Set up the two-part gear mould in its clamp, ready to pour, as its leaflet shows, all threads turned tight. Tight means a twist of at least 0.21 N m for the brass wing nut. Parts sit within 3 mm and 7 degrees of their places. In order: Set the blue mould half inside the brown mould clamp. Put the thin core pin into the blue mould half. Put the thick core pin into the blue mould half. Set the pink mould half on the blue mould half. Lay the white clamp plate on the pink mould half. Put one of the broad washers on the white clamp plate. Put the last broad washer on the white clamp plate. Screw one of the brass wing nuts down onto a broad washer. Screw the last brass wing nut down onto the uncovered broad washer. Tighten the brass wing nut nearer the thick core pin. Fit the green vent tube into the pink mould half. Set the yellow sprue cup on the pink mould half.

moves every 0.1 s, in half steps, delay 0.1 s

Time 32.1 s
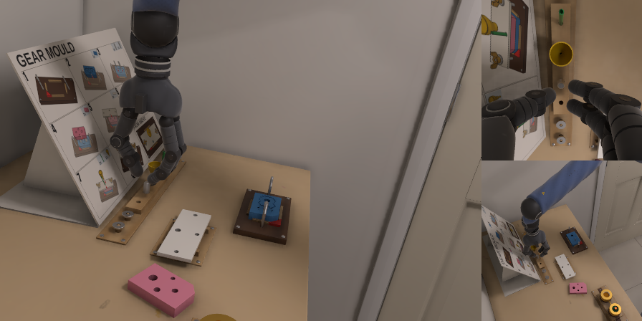C522 R469590435503600501598498480016t500480676i515518678m485518678e570464432

R499516498
R500526500
R500528500t500499500
R501518497
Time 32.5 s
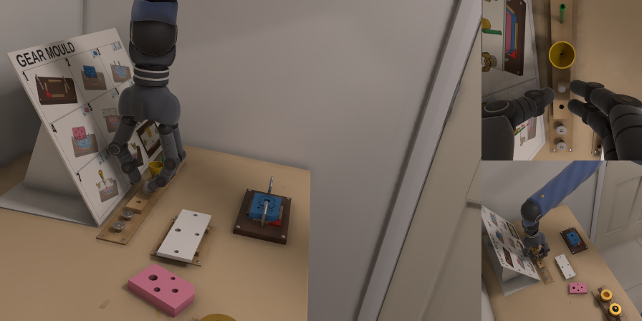C522 R469595435503600501598497480019t500479676i515520678m485520678e570466431

hold
hold
hold
R502498499t500505500i500495500m500495500
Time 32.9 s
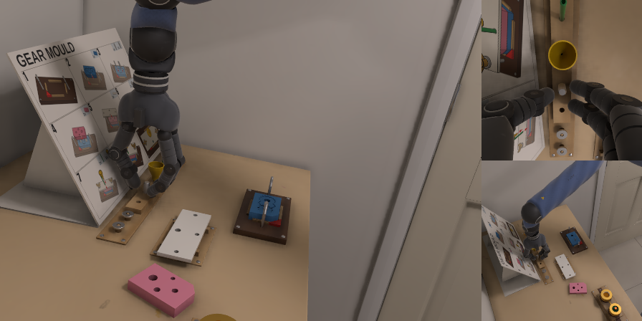C522 R469596435503600501598497480020t500478676i515520678m485520678e569468431

hold
Ri500495500m500495500
Rt500505500i500495500m500495500
Ri500495500m500495500
